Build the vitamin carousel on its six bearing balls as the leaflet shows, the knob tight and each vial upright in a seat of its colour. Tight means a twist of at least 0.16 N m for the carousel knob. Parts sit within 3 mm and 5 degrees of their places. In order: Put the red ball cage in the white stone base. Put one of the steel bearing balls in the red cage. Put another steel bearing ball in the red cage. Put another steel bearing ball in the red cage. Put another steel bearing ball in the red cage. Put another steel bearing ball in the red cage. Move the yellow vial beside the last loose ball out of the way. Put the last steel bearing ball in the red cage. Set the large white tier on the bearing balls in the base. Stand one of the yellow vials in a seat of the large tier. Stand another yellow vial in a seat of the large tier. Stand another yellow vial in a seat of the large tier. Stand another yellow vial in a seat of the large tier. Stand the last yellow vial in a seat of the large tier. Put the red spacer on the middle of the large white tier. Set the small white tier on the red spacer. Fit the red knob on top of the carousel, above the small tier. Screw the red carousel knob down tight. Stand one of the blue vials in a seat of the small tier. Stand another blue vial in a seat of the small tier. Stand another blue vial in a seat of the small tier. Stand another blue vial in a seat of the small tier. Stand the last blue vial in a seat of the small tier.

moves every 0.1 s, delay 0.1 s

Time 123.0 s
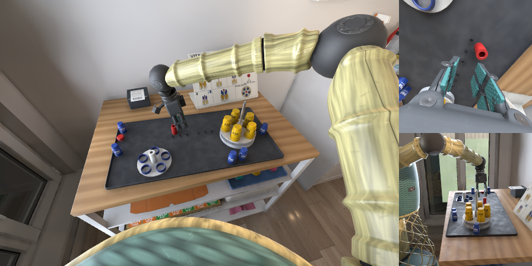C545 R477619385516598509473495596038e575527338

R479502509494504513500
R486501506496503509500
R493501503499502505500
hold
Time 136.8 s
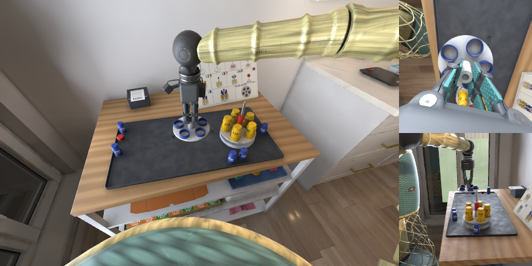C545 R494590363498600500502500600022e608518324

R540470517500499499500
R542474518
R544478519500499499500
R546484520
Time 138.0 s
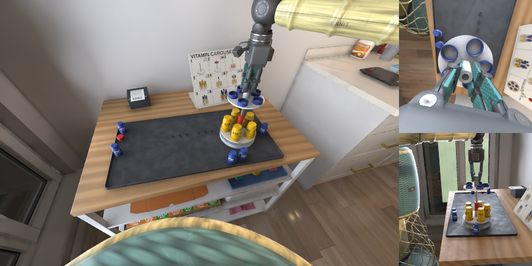C545 R546572385499600500498500600022e636521306

hold
hold
hold
R500501500
R500504500501499500500
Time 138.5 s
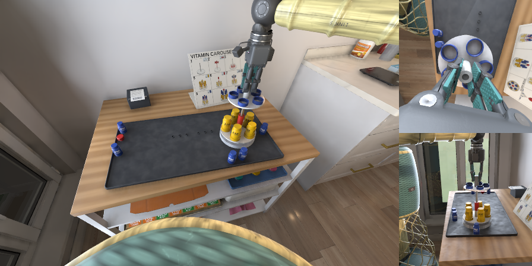C545 R546573385500600500498500600022e636521306

R499505499501498500500
R499505499
R500505499500499500500
R500505500
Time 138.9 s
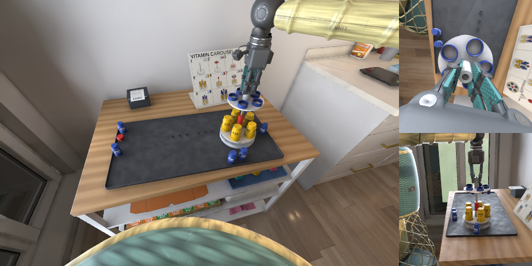C545 R546575385500600501497499600022e637522306

R500505500500499501500
R499505500
R499505499
R499505499
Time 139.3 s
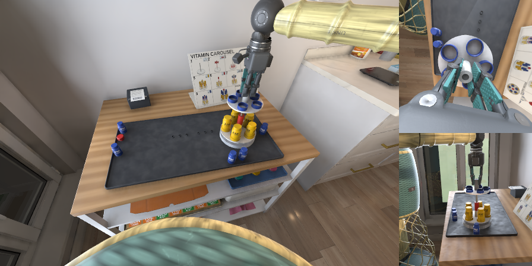C545 R546578385499600501496499600022e638523306

hold
hold
hold
R499510500
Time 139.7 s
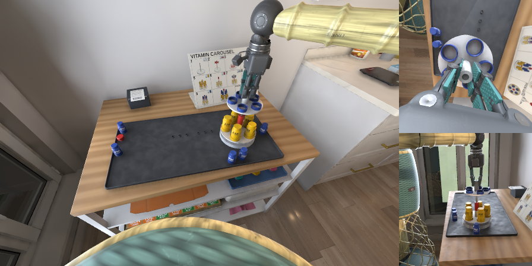C545 R546579385499600501496499600022e638524306

R499520500e502512505
R499523500
R500521500
R499516499500500500500
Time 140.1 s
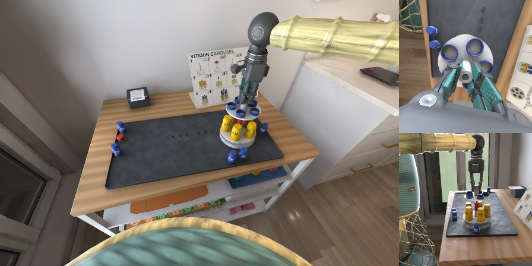C545 R546588385499600501495499600022e639528308

R499512500
R499510500
R500509500
R500505500
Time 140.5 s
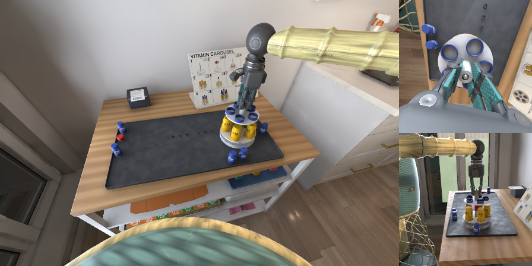C545 R546593386499600501495499600022e639530308

hold
R499499499
hold
R499499500500500500512
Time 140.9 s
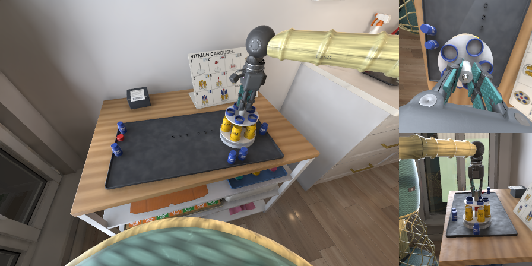C545 R546594385499600501496499600022e640531308

hold
hold
hold
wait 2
R500485500
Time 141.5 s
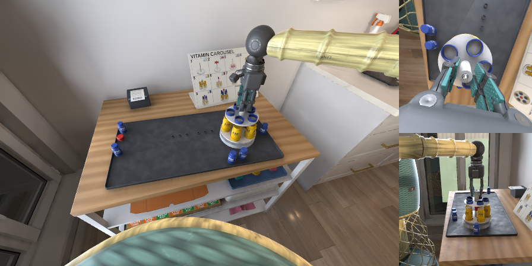C545 R546593386499600501496499600034e639530308

R499470500500501500500
R492463500500506500500
R483467501500512499500
R474480504500515499500
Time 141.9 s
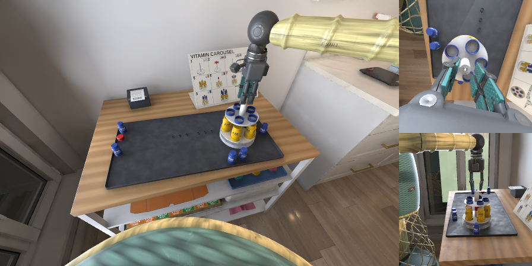C545 R543581386499600501502499600034e635523308

R467492505499516500510
R460500505500517500500e471493519
R455502505500517500500
R453506505500517500500
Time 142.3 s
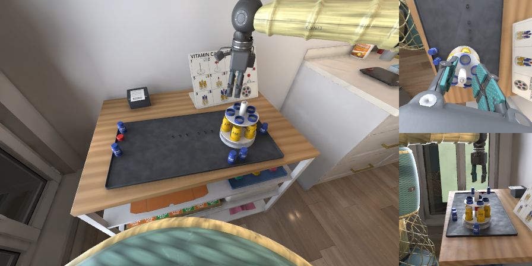C545 R530578387500600501524499597044e626519313

R455510506501517500500
R457515506501517500500
R458518505500517501500
R458520505500517501500
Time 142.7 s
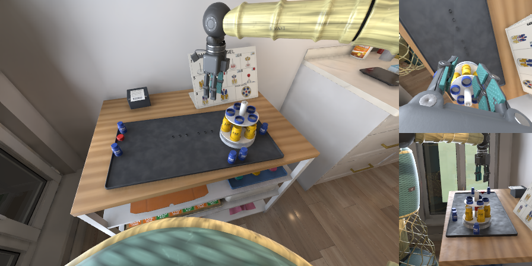C545 R508583390500600501552499586044e606516324

R458522505501517500500
R458522505501517500500
R458522505500517501500
R459522506501517501500
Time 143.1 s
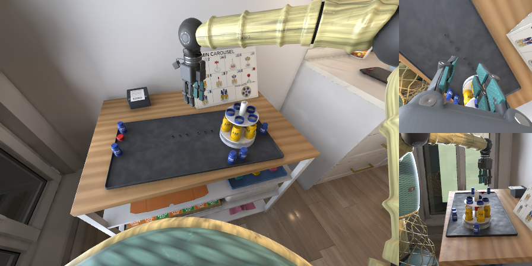C545 R489593392500600500572500569044e589517331

R459523505501516500500
R458523505500516500500
R458523505500517501500
R458522505501517501500
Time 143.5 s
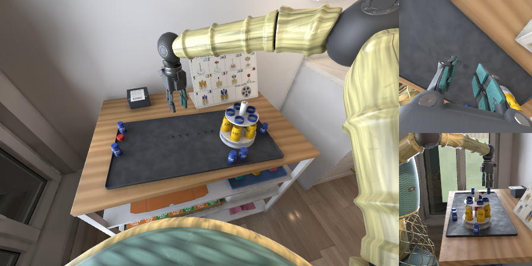C545 R473601394500600500586500551044e575519335

R461521505501516500500
R467518504501513500500
R476513503501509501500
R489506502501505501500
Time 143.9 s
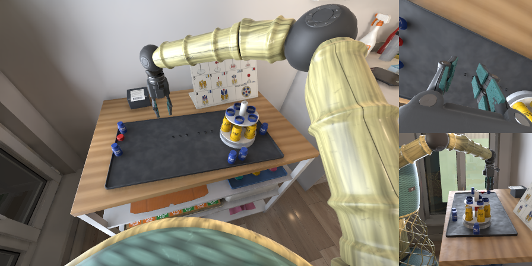C545 R455611396500600500596500528044e556524339

hold
hold
hold
hold
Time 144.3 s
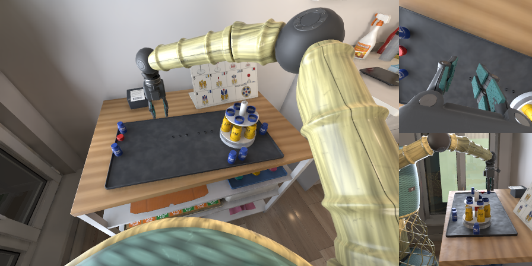C545 R453612396500600501597500525044e555525339

B500500501
B500500510
B500500526
R498500499 B500500543
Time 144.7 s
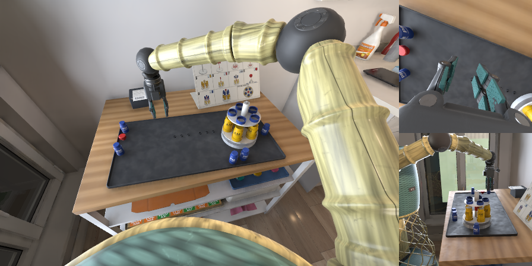C545 R453612396499600501597501525044e555525339

R497500499 B500500554
B500500560
R499500500 B500500559
B500500551
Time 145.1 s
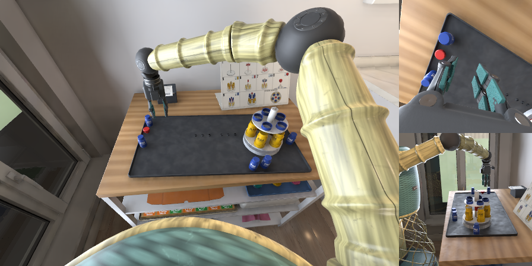C545 R453612396499600501597500525044e558525338

B500500537
R502499500 B500500519
R503499500
R503499500
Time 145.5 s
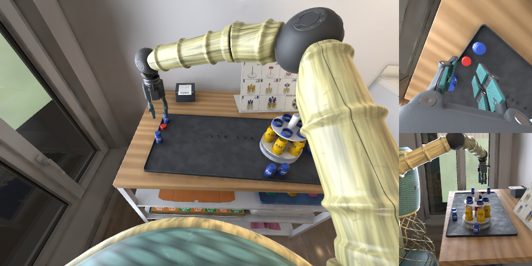C545 R453612396500600501597500525044e555525339

hold
hold
hold
R500514500
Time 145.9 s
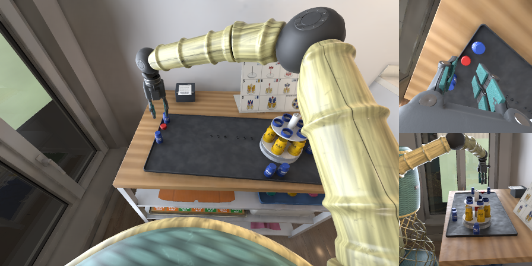C545 R453612396499600501597500525044e556525339

R501529500
R501537500
R501536500
R500530499
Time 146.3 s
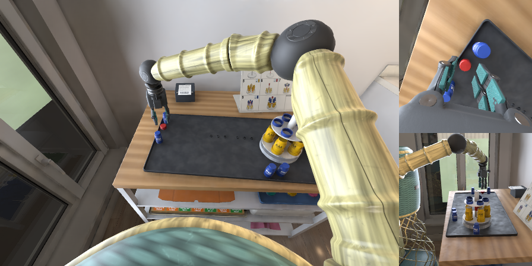C545 R453625396499600501597500525044e555530341

R500521500
R500510500
hold
R499500499
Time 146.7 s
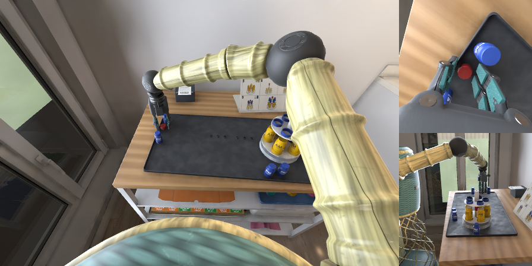C545 R453632396499600501597500525044e554535343

R499500499500500500476
hold
hold
hold
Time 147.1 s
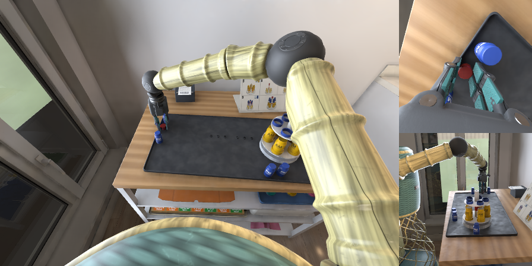C545 R453633396499600501597500525029e554535343

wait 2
R508488498
R517476496500499500500
R531471493500496500500
R541474490499495500500
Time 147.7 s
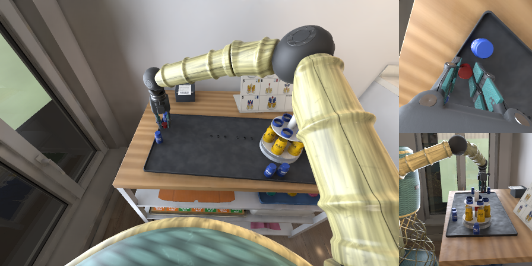C545 R457627395499600501597500526029e558531341

R546475490499494500500
R546476489499494499500
R546476489499495499500
R546476489499495500500
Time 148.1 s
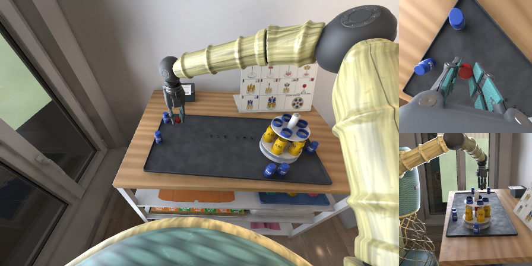C545 R476616391499600502594500534029e578522336

R548476489499495500500
R548476489499495499500
R547476489499494499500
R546476489499494500500
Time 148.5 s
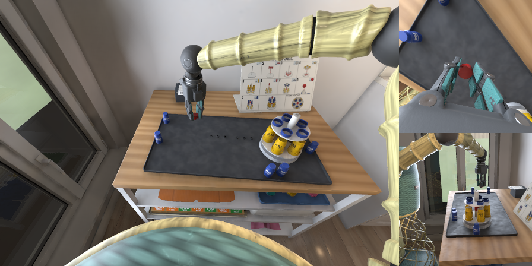C545 R497606386499600501591500541029e598516327

R547476490499494500500
R547476490499495499500
R546476489499495499500
R546476489500494499500
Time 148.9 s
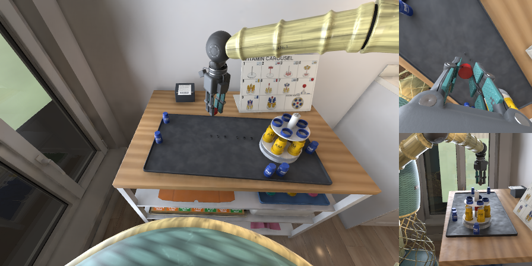C545 R520594381499600501587500550029e620512313

R546477489500494500500
R547477489499495500500
R548480489499495499500
R549482489499494499500
